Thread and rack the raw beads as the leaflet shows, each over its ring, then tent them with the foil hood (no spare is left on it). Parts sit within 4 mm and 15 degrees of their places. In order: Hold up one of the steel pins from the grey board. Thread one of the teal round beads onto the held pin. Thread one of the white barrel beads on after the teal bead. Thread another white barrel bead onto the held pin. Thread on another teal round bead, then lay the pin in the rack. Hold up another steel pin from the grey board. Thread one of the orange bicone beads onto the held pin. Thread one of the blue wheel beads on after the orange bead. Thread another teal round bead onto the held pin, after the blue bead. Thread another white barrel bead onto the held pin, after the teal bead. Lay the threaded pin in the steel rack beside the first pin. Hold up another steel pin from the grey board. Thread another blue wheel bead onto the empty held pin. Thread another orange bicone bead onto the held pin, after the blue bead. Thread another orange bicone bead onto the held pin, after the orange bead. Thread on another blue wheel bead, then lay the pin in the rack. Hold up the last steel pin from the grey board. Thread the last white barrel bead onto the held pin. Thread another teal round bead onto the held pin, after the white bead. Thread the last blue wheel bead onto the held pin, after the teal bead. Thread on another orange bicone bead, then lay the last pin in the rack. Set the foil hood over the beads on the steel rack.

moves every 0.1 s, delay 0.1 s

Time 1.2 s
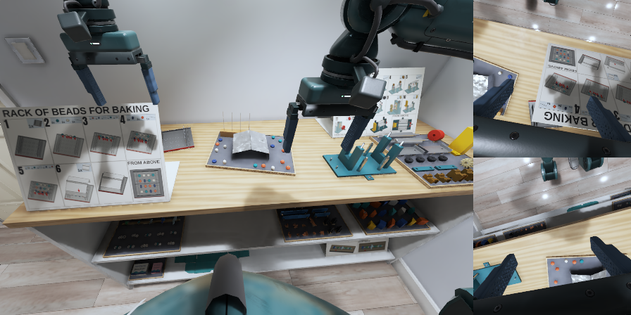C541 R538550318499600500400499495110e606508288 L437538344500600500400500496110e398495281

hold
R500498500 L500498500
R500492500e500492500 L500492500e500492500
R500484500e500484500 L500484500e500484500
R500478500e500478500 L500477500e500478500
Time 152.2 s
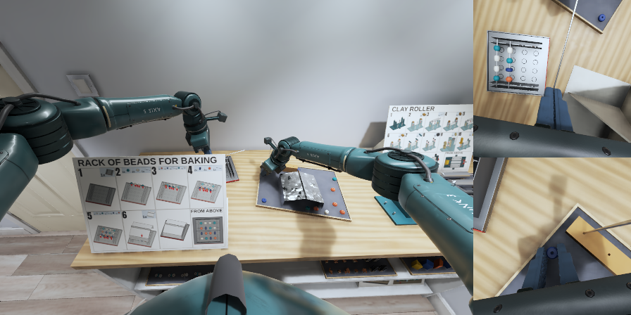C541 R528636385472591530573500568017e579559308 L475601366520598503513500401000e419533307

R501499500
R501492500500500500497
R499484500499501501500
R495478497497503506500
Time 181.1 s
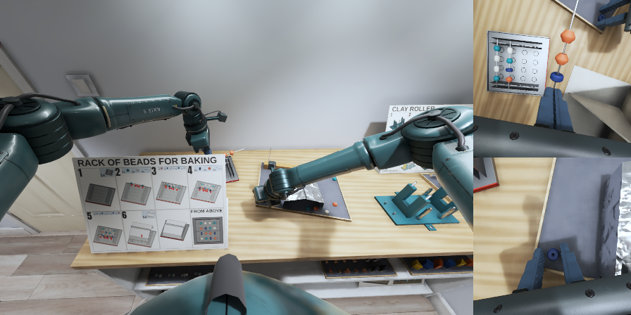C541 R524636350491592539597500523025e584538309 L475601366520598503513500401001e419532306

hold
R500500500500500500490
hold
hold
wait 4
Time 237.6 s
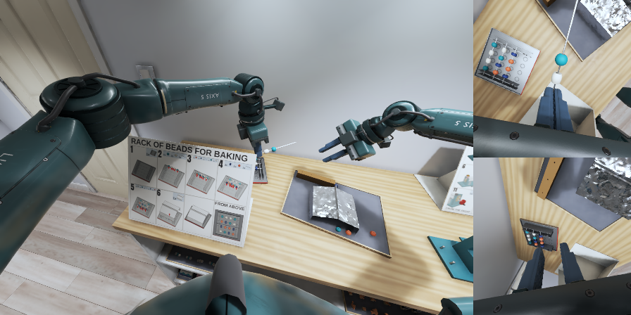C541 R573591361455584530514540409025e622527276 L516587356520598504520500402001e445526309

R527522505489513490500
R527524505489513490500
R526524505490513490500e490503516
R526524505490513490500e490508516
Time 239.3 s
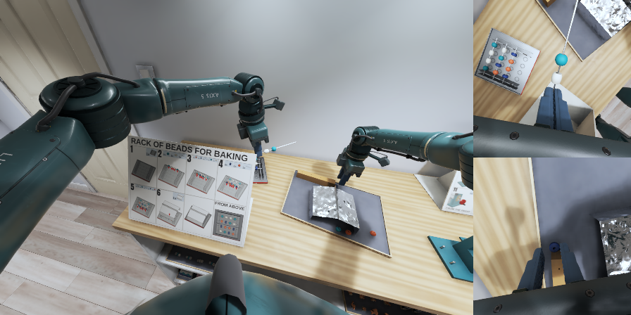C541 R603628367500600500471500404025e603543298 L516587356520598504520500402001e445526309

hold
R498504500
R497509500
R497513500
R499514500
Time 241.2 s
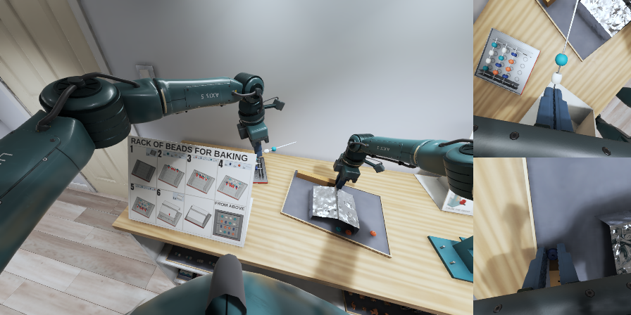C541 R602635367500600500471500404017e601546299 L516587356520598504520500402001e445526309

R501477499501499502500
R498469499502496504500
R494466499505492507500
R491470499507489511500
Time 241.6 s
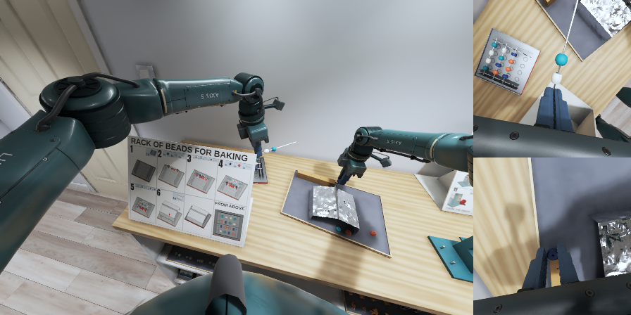C541 R602624366496600503475502403017e608539295 L516587356520598504520500402001e445526309

R490472500507488513500
R491473500507487512500
R490473500508487512500
R490473499508487513500
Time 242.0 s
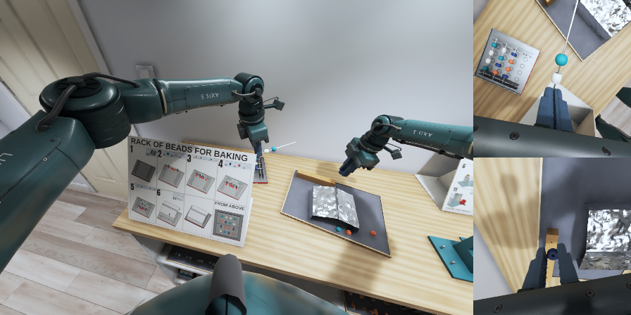C541 R598612366478597511492510401017e615536287 L516587356520598504520500402001e445526309

R490473499508487513500
R490473500508488512500
R490473500508488512500
R489473500507487513500
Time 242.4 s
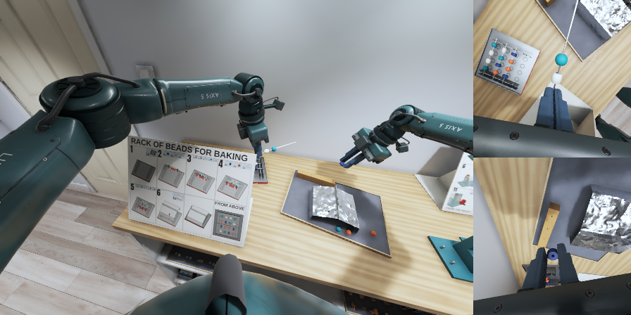C541 R594600366459589517508522403017e618536282 L516587356520598504520500402001e445526309

R490473500507487513500
R490473500508487512500
R489472499508487512500
R488474499508487513500
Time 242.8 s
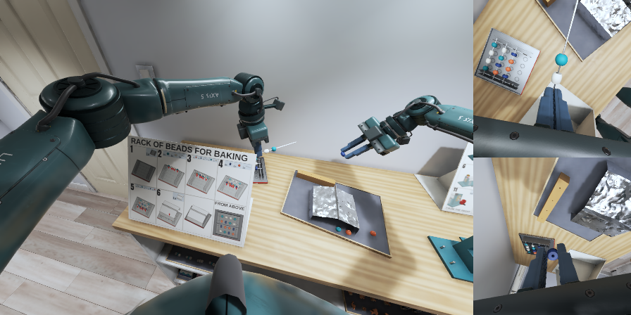C541 R590588366440578517521536409017e619537281 L516587356520598504520500402001e445526309

R484478500508487513500
R480484499507488512500
R475488498507488512500
R472493498508487513500
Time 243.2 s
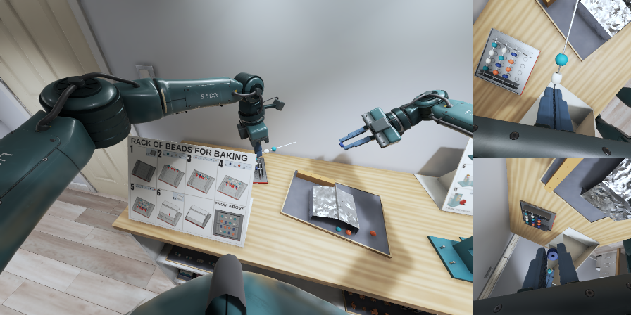C541 R583580365424564513529550419017e618539284 L516587356520598504520500402001e445526309

R470494498508487513500e492506510
R470495498508487512500
R469495497508487512500
R470496497508487512500
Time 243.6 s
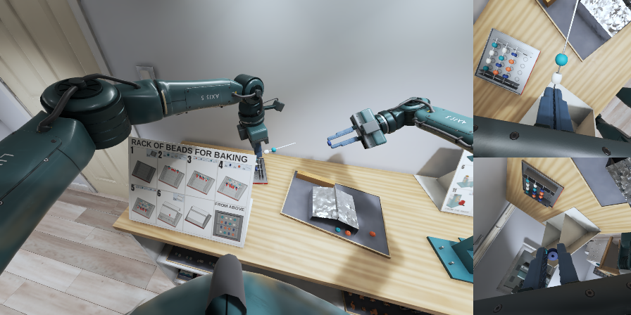C541 R570578364412548504533565432017e614544288 L516588356520598504520500402001e445527309

R470494498508487513500
R470494497508488513500
R470495497508488512500
R472496497507488511500
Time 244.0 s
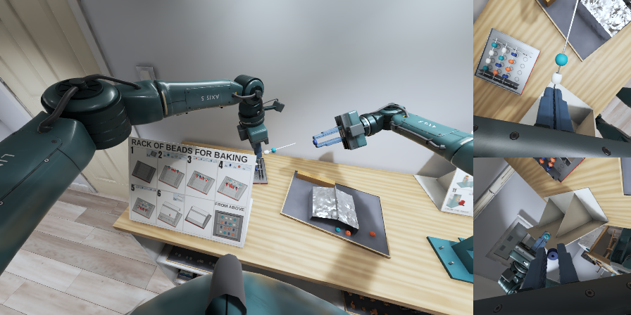C541 R557576363405532492531579447017e608548294 L516588356520598504520500402001e445527309

R477499497506490509500
R485501498504494506500
R493500499502497503500
hold
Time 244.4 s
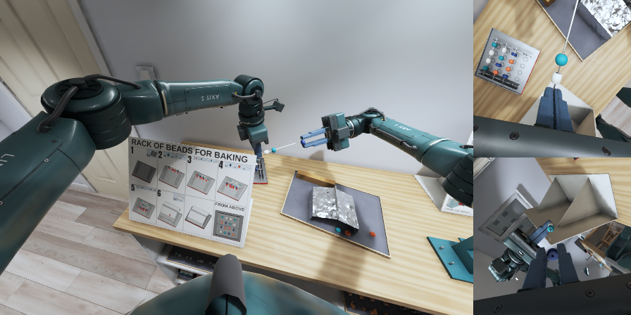C541 R549575362404522482528586457017e602551297 L516588356520598504520500402001e445527309

hold
hold
R500502502
R499504505
R498505506
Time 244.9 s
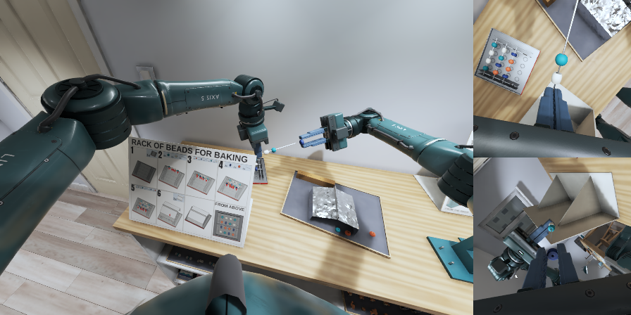C541 R549576362404522481528586457017e601552299 L516588356520598504520500402001e445527309

R497504506
R496503504
R496502502
R495502500
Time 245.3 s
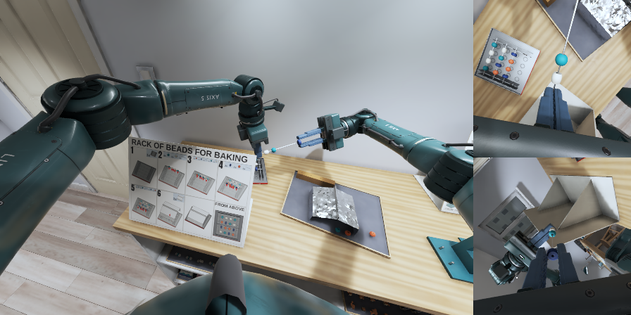C541 R548577364404522481528586457017e598553300 L516588356520598504520500402001e445527309

R493502499
R491502498
R488503498
R482504497
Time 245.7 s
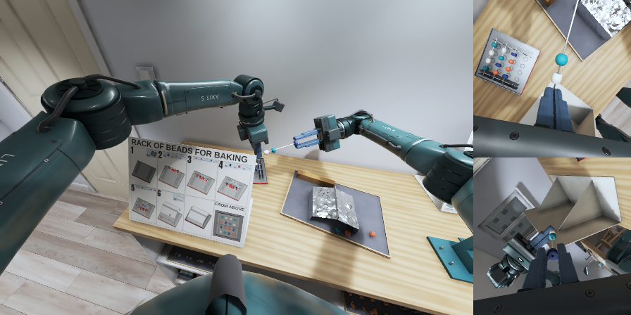C541 R544578364404522481528586457017e598553300 L516588356520598504520500402001e445527309

R477505495
R477505495
R482504496
R490503498
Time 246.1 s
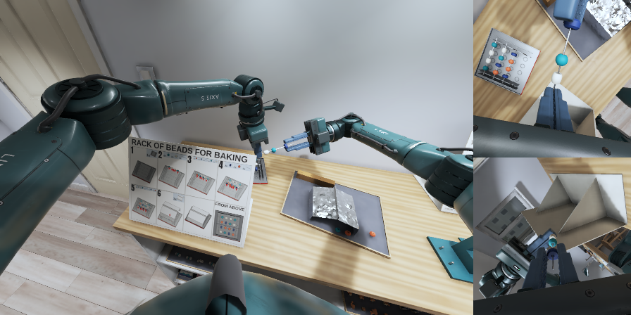C541 R535580362404522481528586457017e599555299 L516588356520598504520500402001e445527309

R497501500
hold
hold
R500500500500500500507
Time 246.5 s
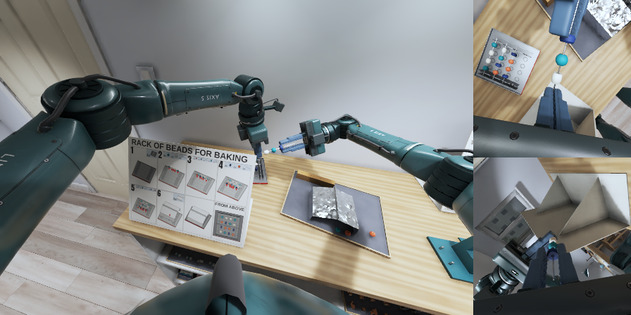C541 R534581362404522481528586457017e599555299 L516588356520598504520500402001e445527309

hold
hold
hold
R501499499
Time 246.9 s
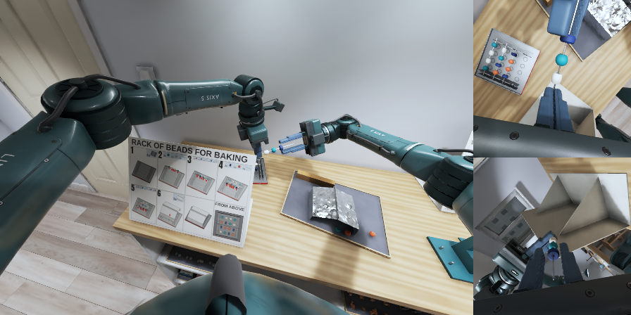C541 R534581362404522481528586457024e599555299 L516588356520598504520500402001e445527309

R507497498
R516494496501501498500
R524492490504501493500
R530493484507501487500
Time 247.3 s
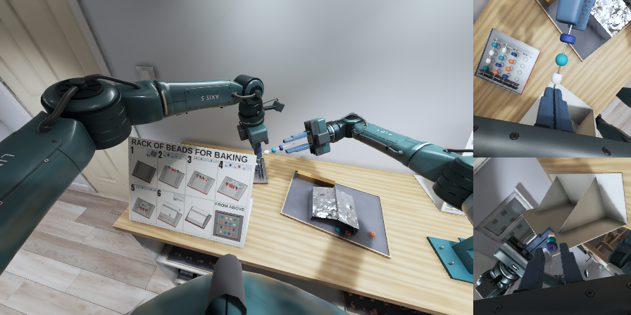C541 R539578360405526483531586459024e604552296 L516588356520598504520500402001e445527309

R533500481508501484500
R533508480508501484500
R533514480508501484500
R533515480508501483500
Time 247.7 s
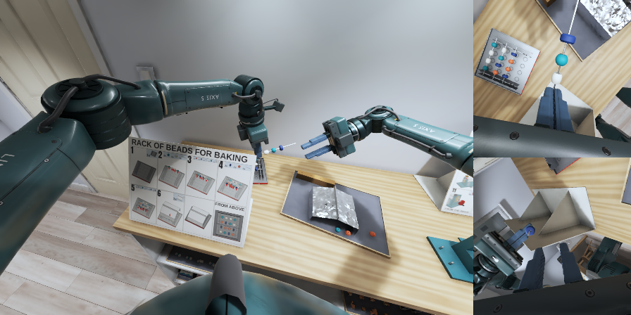C541 R553581352414549490550580468024e617546284 L516588356520598504520500402001e445527309

R533515479508502483500
R533515480508502483500
R533514480508501483500
R532515480508501484500
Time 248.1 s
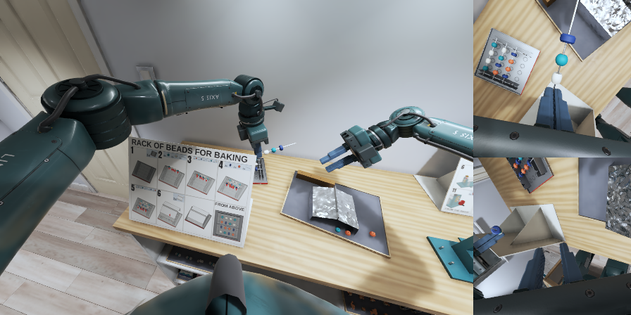C541 R567587343429570499568569475024e625542271 L516588356520598504520500402001e445527309

R531517481508501484500
R531520482508501483500
R529522482508501483500
R527525482508502483500
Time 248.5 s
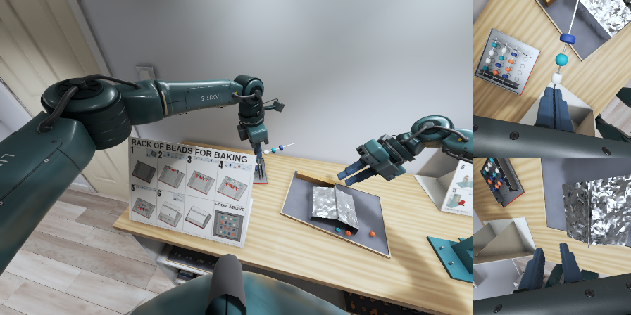C541 R580596335448585510583553481024e630540258 L516588356520598504520500402001e445527309

R527526483508502484500
R527526484508501484500
R527526484508501483500
R526526483508502483500
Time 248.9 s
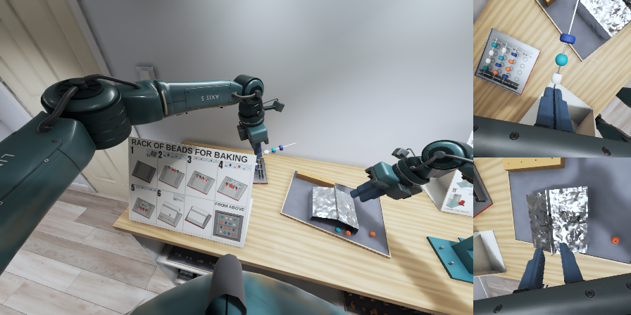C541 R592607328470593522593533484024e632539247 L516588356520598504520500402001e445527309

R526526483508502483500
R527526483508501483500
R527525484509501484500
R525524485508501485500
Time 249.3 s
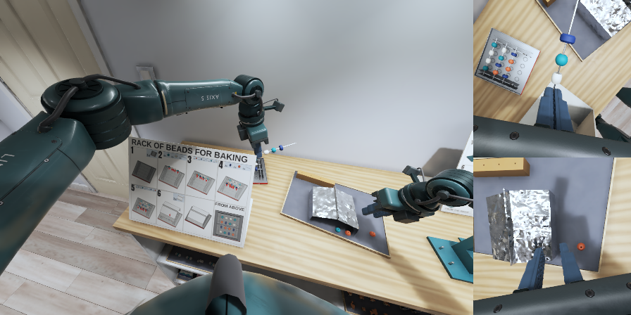C541 R603619321494594534598512484024e633538238 L516588356520598504520500402001e445527309

R518520488506501488500
R512514493504501492500
R506508497502500496500
hold
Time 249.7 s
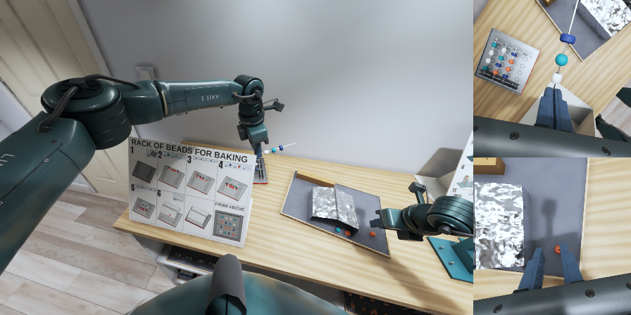C541 R609625318506591540599501484024e633537236 L516588356520598504520500402001e445527309

hold
hold
R501505500
R502512500
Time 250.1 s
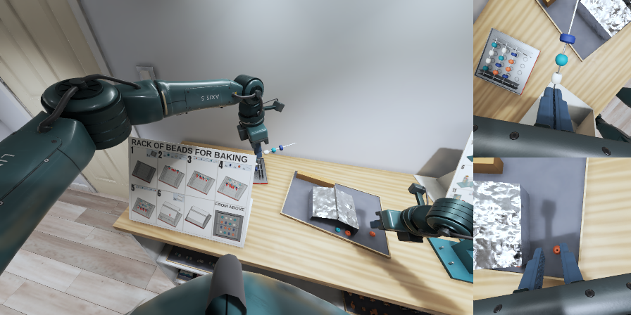C541 R609626318506591540599500484024e633537237 L516588356520598504520500402001e445527309

R503521500
R503525501
R501522500
R500515500
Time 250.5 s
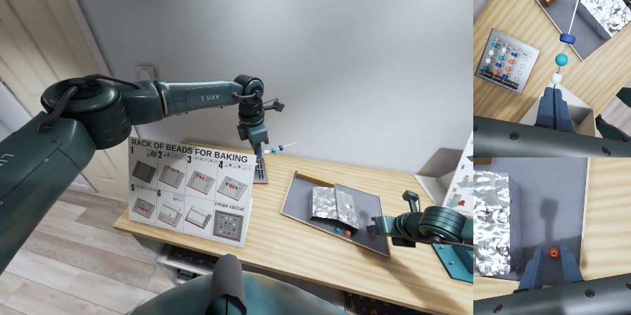C541 R610635318506591540599500484024e633540242 L516588356520598504520500402001e445527309

R500508500
R500502500
hold
hold
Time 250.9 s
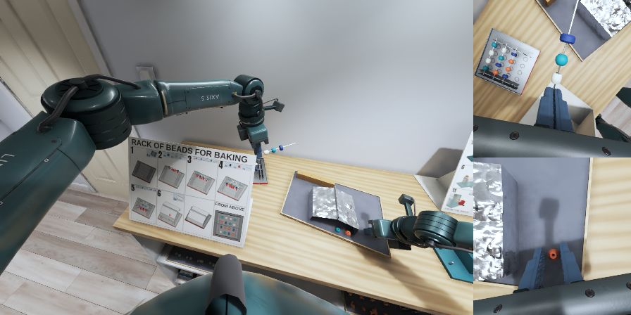C541 R610637318506591540599500484024e633540243 L516588356520598504520500402001e445527309

hold
R500500500
R500500500500500500490
hold
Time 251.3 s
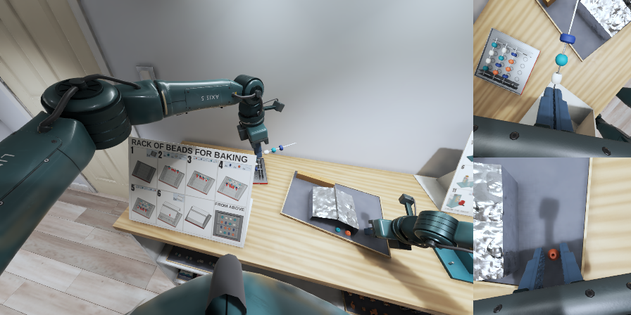C541 R610637318506591540599500484020e633540243 L516588356520598504520500402001e445527309

hold
hold
R500495500
R499486501500500500496
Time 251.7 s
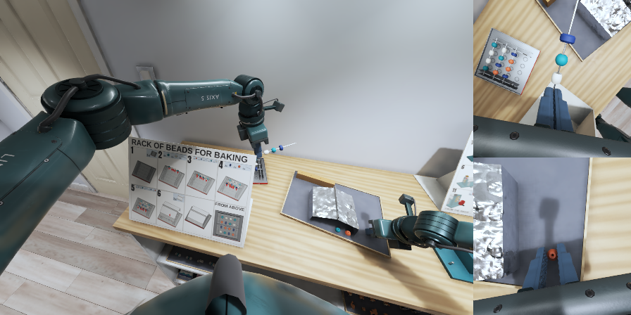C541 R610636318506591540599500484017e633540242 L516588356520598504520500402001e445527309

R493477506499501504500
R482471513497502511500
R474469519496502516500
R470470522495501518500
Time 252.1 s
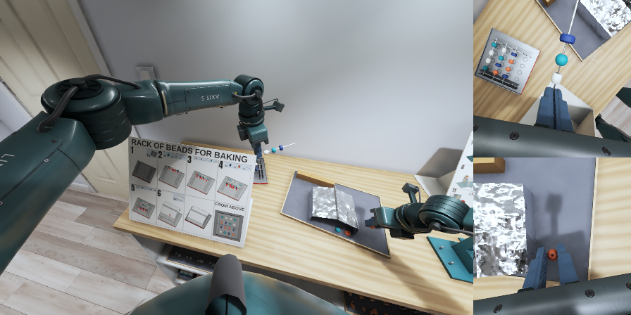C541 R604625323495593537597513481016e633539241 L516588356520598504520500402001e445527309

R470471523495501519500
R470472523495502520500
R469472523495502520500
R469472523495502519500
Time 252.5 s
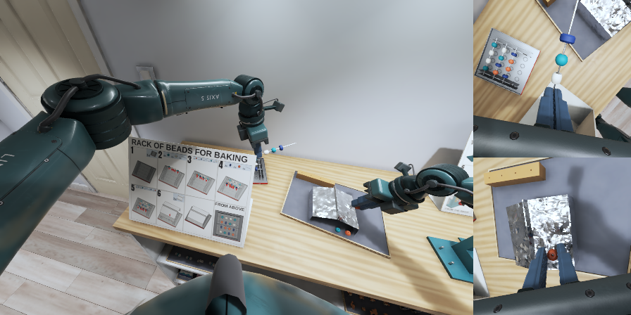C541 R591612332469590530590538478016e632540248 L516588356520598504520500402001e445527309

R470471523495502519500e496499523 Le501500500
R470471524495502519500
R470471524495502519500
R470473523495502519500
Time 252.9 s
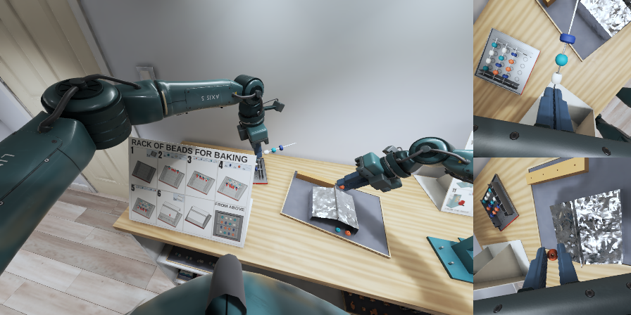C541 R578600342446580525575559472016e630540258 L516588356520598504520500402001e445527309

R471471524495502519500
R470471524495502519500
R470472523495502519500
R470472523496502519500
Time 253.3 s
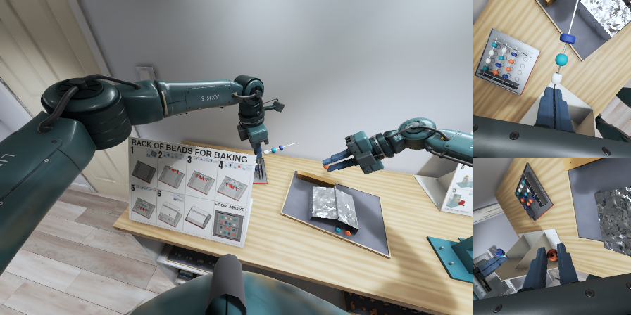C541 R565587352426564521556576465016e626542269 L516588356520598504520500402001e445527309

R470472523496502519500
R470473522495502519500
R473479517496502516500
R479488510497502512500
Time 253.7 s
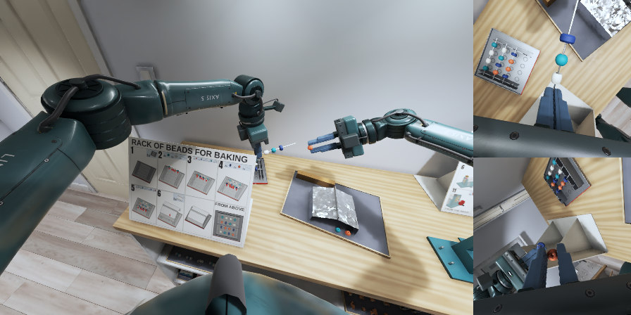C541 R553576361412544519533585459016e621544278 L516588356520598504520500402001e445527309

R487496503498501507500
R494499501
R498500500500500501500
hold
